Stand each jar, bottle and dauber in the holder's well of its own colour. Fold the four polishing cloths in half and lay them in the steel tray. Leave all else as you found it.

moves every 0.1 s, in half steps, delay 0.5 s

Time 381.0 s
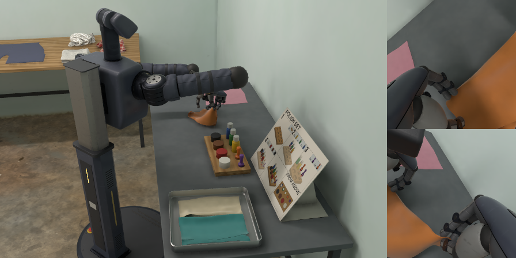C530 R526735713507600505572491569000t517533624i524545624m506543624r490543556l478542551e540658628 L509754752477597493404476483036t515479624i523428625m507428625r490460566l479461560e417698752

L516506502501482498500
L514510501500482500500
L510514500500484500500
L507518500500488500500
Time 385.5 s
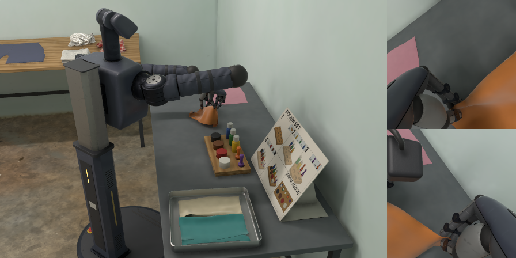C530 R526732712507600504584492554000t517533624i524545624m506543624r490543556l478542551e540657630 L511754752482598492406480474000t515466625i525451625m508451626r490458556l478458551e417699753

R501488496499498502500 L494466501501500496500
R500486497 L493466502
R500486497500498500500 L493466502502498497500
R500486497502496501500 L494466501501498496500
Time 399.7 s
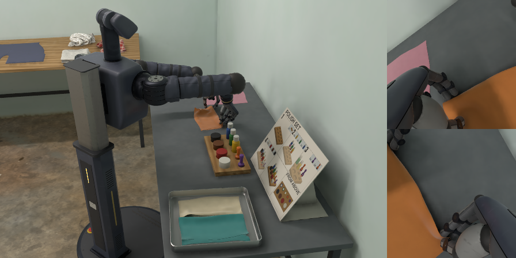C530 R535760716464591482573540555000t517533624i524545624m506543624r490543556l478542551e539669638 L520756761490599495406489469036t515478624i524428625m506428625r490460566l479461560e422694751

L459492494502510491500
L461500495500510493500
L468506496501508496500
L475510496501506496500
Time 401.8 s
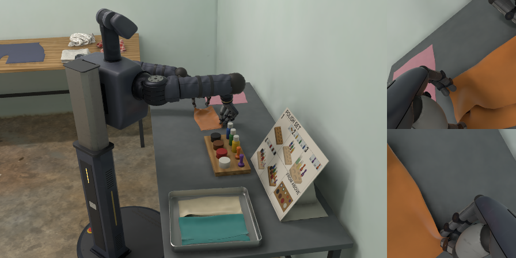C530 R535760716464591482573540555000t517533624i524545624m506543624r490543556l478542551e539669638 L506756760502600501403502475053t515487624i524419625m506419625r490460566l479461560e402698762

hold
hold
hold
L500502500
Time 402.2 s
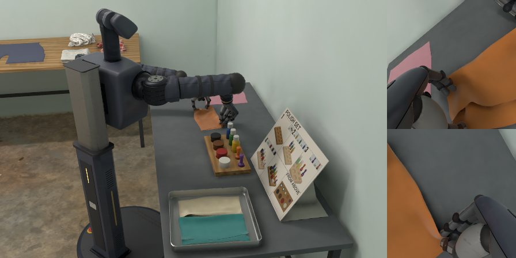C530 R535760716464591482573540555000t517533624i524545624m506543624r490543556l478542551e539669638 L506760760502600501403502475053t515487624i524419625m506419625r490460566l479461560e402700761

L500508500
L500510500
hold
Lt500500501
L499504502
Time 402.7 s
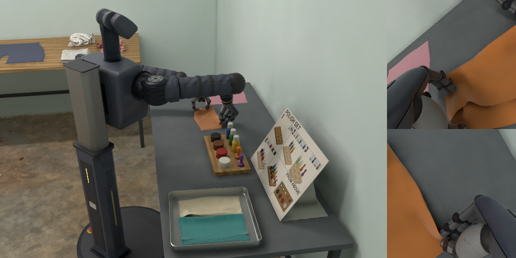C530 R535760716464591482573540555000t517533624i524545624m506543624r490543556l478542551e539669638 L506761760502600501403502475053t515487624i524419625m506419625r490460566l479461560e402700761

hold
L499506502m500500501
Lt500503500i500498500m500497501
L500508500m500496501
L502508501t500507500i500495500m500493500
Lt500507500m500493500
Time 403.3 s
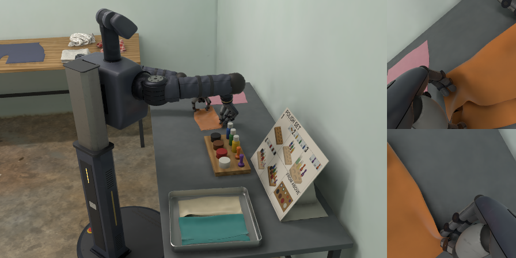C530 R535759716464591482573540555000t517533624i524545624m506543624r490543556l478542551e539669638 L506762760502600501403502476053t515487625i524419625m506419625r490460566l479461560e403701761

L500508503t500510500i500495500m500491500
L500508503t500510500m500492500
Lt500513499i500495500m500491500
L499508502t500513499
Lt500516498i500495500m500494499
L499506502t500514498
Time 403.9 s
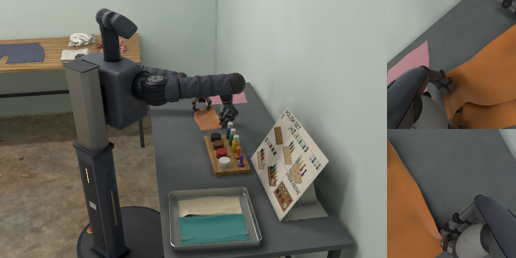C530 R535760716464591482573540555000t517533624i524545624m506543624r490543556l478542551e539669638 L507762760502600501403503476061t515490625i524414625m506413625r490460566l479461560e403700760

L499506502t501513498i500495500m500494500
L502506501t501509498m500495500
Lt501508499i500494500m500493500
L502506501t501505499i500497500
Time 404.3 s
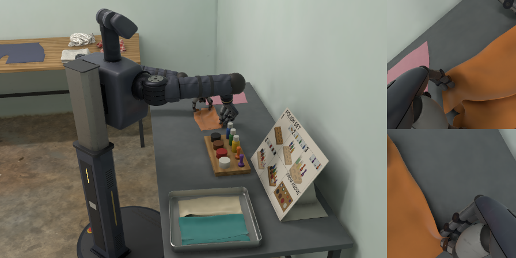C530 R535760716464591482573540555000t517533624i524545624m506543624r490543556l478542551e539669638 L508762760502600501403502476076t515497625i524409626m506405625r490460566l479461560e404700760

L502506501t501505499i500495500m500493500
L502506501t501502499i499496499
Lt500503498i499494498m500494500
L500508500t500502499
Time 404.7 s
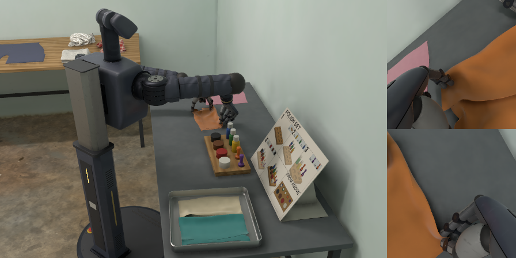C530 R535759716464591482573540555000t517533624i524545624m506543624r490543556l478542551e539669638 L508762760503600501403503476094t515511623i524404626m506400625r490460566l479461560e404701760

L502508501t500501499
Lt503499500i500495498
Lt503497501i501494498m500499500
Lt503496502
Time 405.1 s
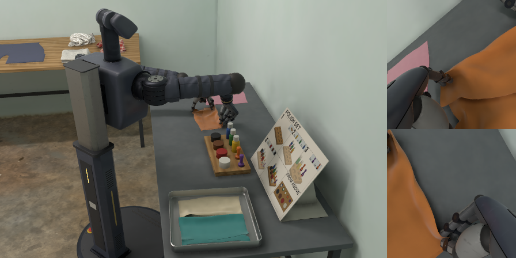C530 R535759716464591482573540555000t517533624i524545624m506543624r490543556l478542551e539669638 L508762760503600501403503476096t515514622i524398626m506394625r490460566l479461560e405701760

Lt503495502i501495498m499500500
Lt499492503i500503501m500503501
Lt499486504i500508502m500507501r500500498l500500498
L500504500t499480506i500509503m500511502r500500497l501500497
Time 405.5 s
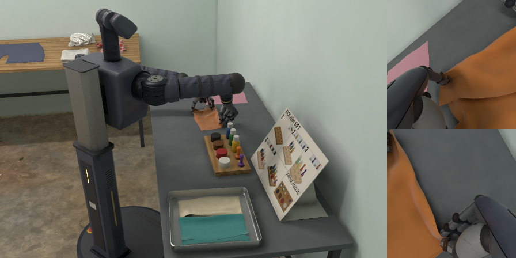C530 R535759716464591482573540555000t517533624i524545624m506543624r490543556l478542551e539669638 L509762760503600501403503476096t516516621i523398625m507392625r490460566l479461560e405701760

L498502499i500507501m500511501
L497498500t500490502i500503500m500506500r500500497l501499497
L499492502500498500500t500496501i500500499r500500497
L499484502t500491501i500503500m500504500l500500498
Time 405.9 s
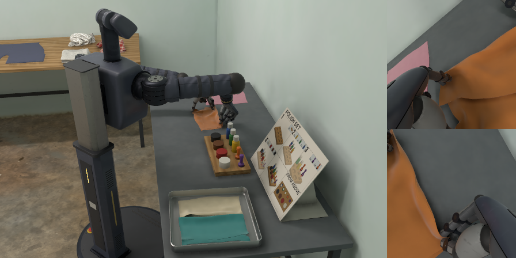C530 R535759716464591482573540555000t517533624i524545624m506543624r490543556l478542551e539669638 L509762760503600501403503476096t516513622i524397625m506393625r490460566l479461560e405701760

L497478500t500485501i500507500m500508500r500500497l500500498
L494476501t500485500i500507500l500500498
L493478500t500511498i500496499m500502500r500500506l500501505
L494486501t500508498i500502499m500507500l500501506
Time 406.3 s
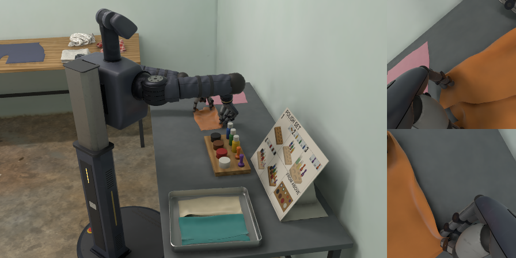C530 R535760716464591482573540555000t517533624i524545624m506543624r490543556l478542551e539669638 L508761760502600501403502475081t515500626i524405627m506402626r490460562l479460556e405700760

Lt500504498i500506499m500512500
hold
Lt500493499i500510500m500505500
Lt500491500i500504500m500503500
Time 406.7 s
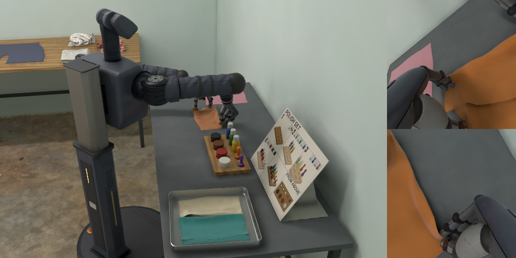C530 R535760716464591482573540555000t517533624i524545624m506543624r490543556l478542551e539669638 L508757760503600501403503475060t515486627i523412627m506410626r490460559l479460553e403699761

Lt500492500i500505500
Lt500497500i500503500
Lt500499499m500502499
Lm500501500
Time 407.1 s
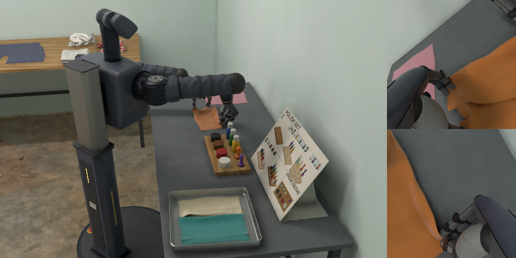C530 R535760716464591482573540555000t517533624i524545624m506543624r490543556l478542551e539669638 L507756760503600501403503475059t515492625i523416626m506421626r490460566l478461559e403698762

L497498500502500501500t500492500i500506500m500505500
L494498501t499495500
L490496503503500502500t500496500i500506500m500505500
L488496503505500504500t500496500i500504500m500504500
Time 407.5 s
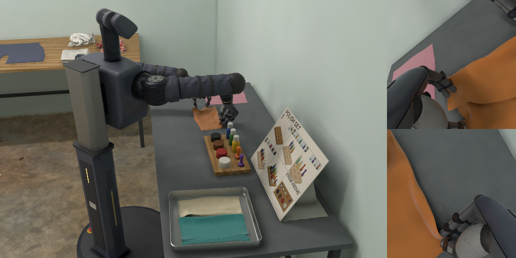C530 R535760716464591482573540555000t517533624i524545624m506543624r490543556l478542551e539669638 L507756760503600501403503475047t515485625i523423626m506423625r490460566l478461559e403698762

L488496503505500504500
L488500503506500505500t499500500m500501500
L488504503506500505500t500493499i500504499m500505499r500500499l500500499
L490508503508500503500t500499500i500500499m500501500r500499500l501500500
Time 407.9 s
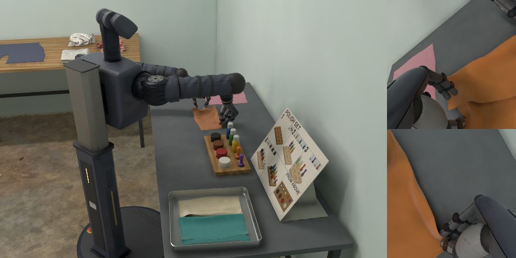C530 R535760716464591482573540555000t517533624i524545624m506543624r490543556l478542551e539669638 L506755761502600502403502475036t515479624i523429626m506428625r490460566l478461559e402698762

L494512501t500499500i500499500r500500501
L497516500503500502500r500500501l500500501
L499516502m500499500
L500514500
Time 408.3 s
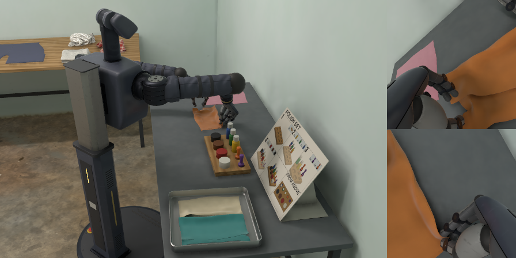C530 R535760716464591482573540555000t517533624i524545624m506543624r490543556l478542551e539669638 L504755761498600507403500475029t515476624i523432625m506432625r490460566l478461559e401697763

L500512500
L500510500
L500508500
L498506499
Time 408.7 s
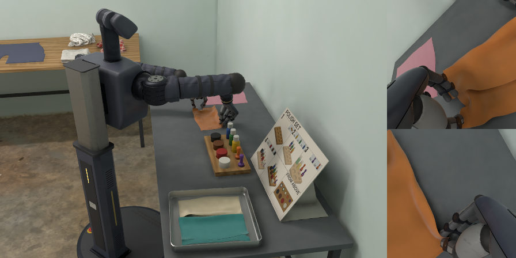C530 R535760716464591482573540555000t517533624i524545624m506543624r490543556l478542551e539669638 L503758762497599510403499475029t515475624i523431625m506432625r490460566l479461560e402698762

hold
hold
hold
L500502500501500498500
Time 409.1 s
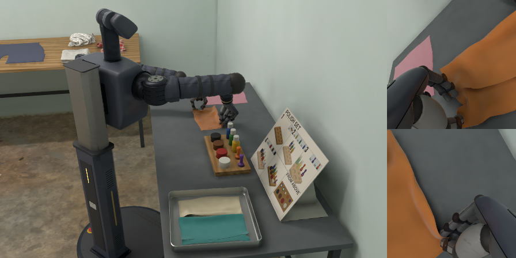C530 R535760716464591482573540555000t517533624i524545624m506543624r490543556l478542551e539669638 L503760762497599510403499475029t515475624i523431625m506431625r490460566l478461560e402699762

L499506502502500497500
L499508502504500495500
L499506502504500495500
L497506500502500497500
L499508502
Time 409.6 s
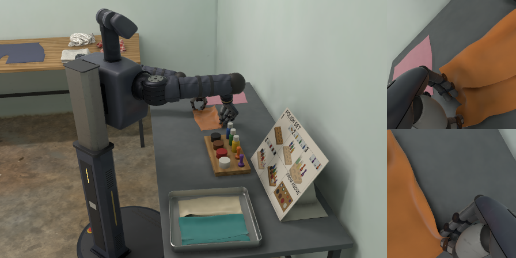C530 R535760716464591482573540555000t517533624i524545624m506543624r490543556l478542551e539669638 L503761762497599510403500475029t515475624i523431625m506431625r490460566l478461560e401700762

hold
Lt500502500i500497500m500498500
Lt500504501i500496500m500497500
Li501495500
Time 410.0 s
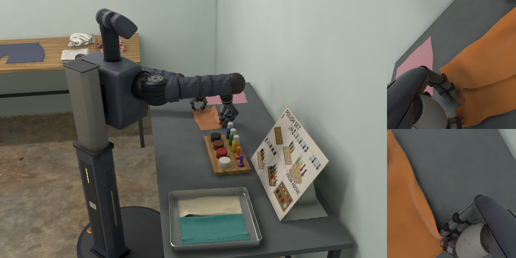C530 R535759716464591482573540555000t517533624i524545624m506543624r490543556l478542551e539669638 L503762762501599512403504475029t515475624i524432625m506431625r490460566l478461560e400701762

Lt500505501
Lt500506500i500498500m500499500
Lt500508500i500498500m500497500
Lt500509500
Lt500510501i500498500
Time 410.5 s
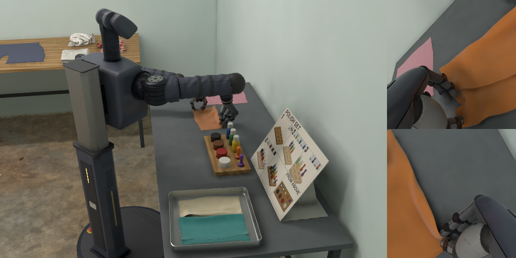C530 R535760716464591482573540555000t517533624i524545624m506543624r490543556l478542551e539669638 L503762762501599512403504475032t515476624i523429625m506429625r490460566l478461560e400701762

Lt500511501i500497500m500498500
L497510500t501513501i500494500m500497500
Lt501514501m500497500
L494510501t501514501
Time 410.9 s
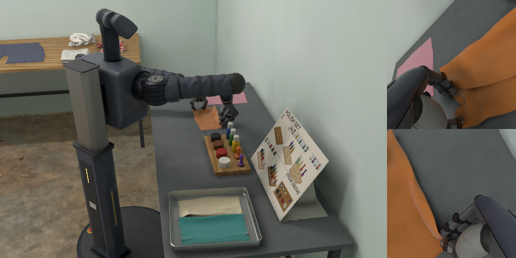C530 R535760716464591482573540555000t517533624i524545624m506543624r490543556l478542551e539669638 L503762762501599512403504475036t515477624i524427625m506426625r490460566l478461560e400701762

Lt501515501i500500501m500499500
Lt501517500i500498500m500497500
Lt501517500i500499500
Lt501516500
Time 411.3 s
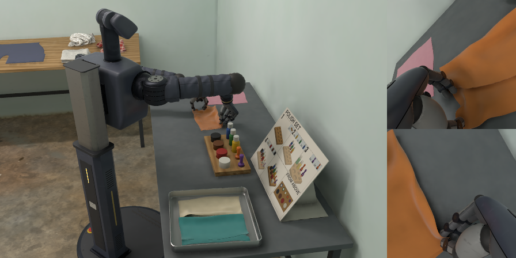C530 R535760716464591482573540555000t517533624i524545624m506543624r490543556l478542551e539669638 L503762762501599512403504475043t515480624i524422625m506423625r490460566l478461560e401701761

L494512501t501515499i500498500m500498500
Lt501516499i500497500m500497500
Li500497500m500497500
Lt501516499i500495500m500495500
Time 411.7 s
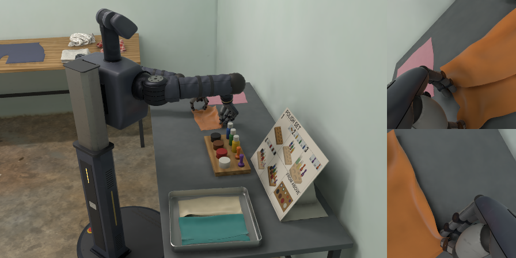C530 R535760716464591482573540555000t517533624i524545624m506543624r490543556l478542551e539669638 L503761762501599512403504475052t515487624i524420625m506420625r490460566l478461560e401701762

Lt502516498i500495500m500495500
Lt502517498i500495500m500495500
Lt502515498i500495500m500495500
Lt502513498i500495500m500495500
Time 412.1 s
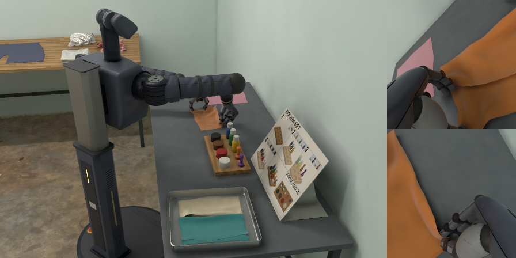C530 R535760716464591482573540555000t517533624i524545624m506543624r490543556l478542551e539669638 L503762762501599512403504475060t515493624i524418625m506417625r490460566l478461560e401701762

L494512501t502509498m500497500
Li500497500
L496510499t501494502i499503500m500504500r500500499l501500499
Lt501485502i499506500m500507499r500500497l501500497
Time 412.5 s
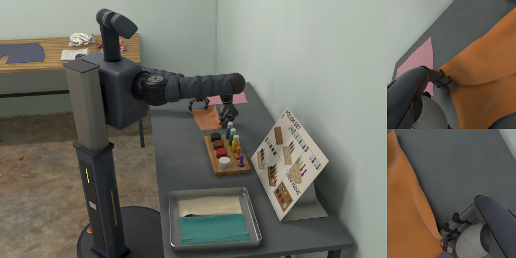C530 R535760716464591482573540555000t517533624i524545624m506543624r490543556l478542551e539669638 L503762762500599512403503475077t515503624i524412625m507411625r490460566l478461560e401701761

Lt501478502i499509500m500509499
Lt502481501r500500497l501500497
Lt502485501i500506500r500500497l501500497
Lt502490501r500500497
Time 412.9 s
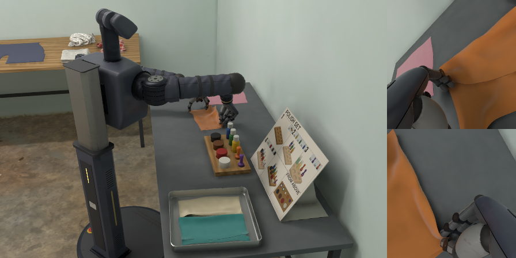C530 R535759716464591482573540555000t517533624i524545624m506543624r490543556l478542551e539669638 L503762762501599512403504475081t514506623i524410625m507409625r490460566l479461560e400701761

Lt502492501i500502500m500500501r500500497l500500498
Lt502494500i500501500m500498501r500499498l500499499
L500508503t502495500
L500504503t502495500i501500500r499499501l500499501
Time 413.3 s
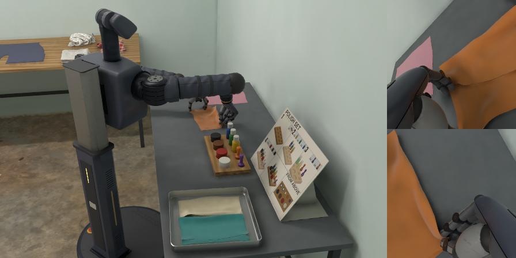C530 R535759716464592482573540556000t517533624i524545624m506543624r490543556l478542551e539669638 L502762762500599512403503475067t513499624i523416625m507418624r490460562l479461556e400701762

L502498501498500499500l500500502
L502490501497500500500r500500502l500500502
L503482500498500503500i500501500m500501500r500500502l500500502
L503476500498502503500t500498500i500496500m500497500r500501505l500501504
L505476504496500505500t500503500i500491500m500492500l500501503
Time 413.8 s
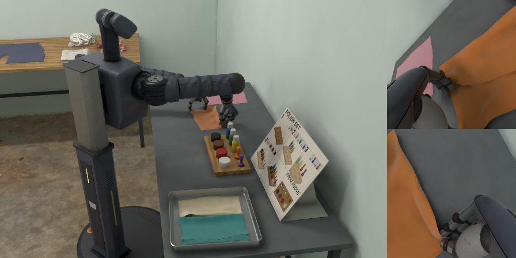C530 R535759716464591482573540555000t517533624i524545624m506543624r490543556l478542551e539669638 L502762762500599512403503475068t514499624i523417625m507416625r491459560l479460554e400701762

L505480506494500508500r500500502l500500502
L504488505r500500501
hold
L500500500
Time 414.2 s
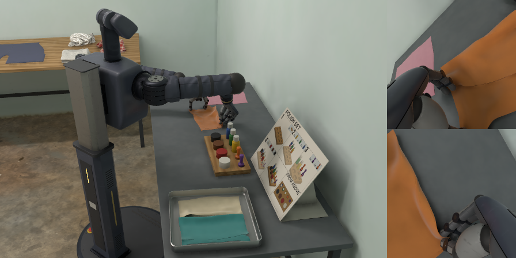C530 R535760716464591482573540555000t517533624i524545624m506543624r490543556l478542551e539669638 L503759762499599510403501475063t515495624i524417625m507416625r490459562l479460556e401699762

hold
hold
L500500503500500503500
L501498506499502504500
